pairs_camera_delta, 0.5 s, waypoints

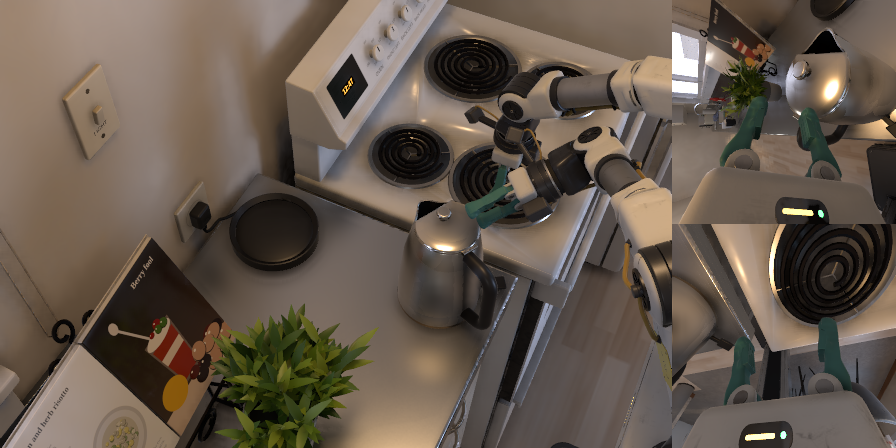R 303 -87 1507, 2 60 80, 46 -72 52, 72. L 221 -16 1289, -84 45 31, 47 30 83, 36. Camera 1290, -2 -60 -80

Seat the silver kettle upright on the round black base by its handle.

R: position x=-1 y=+0 z=+1 | L: position x=+46 y=+46 z=+17 rotation rx=-11.3 ry=-12.7 rz=+14.5 grip=+6
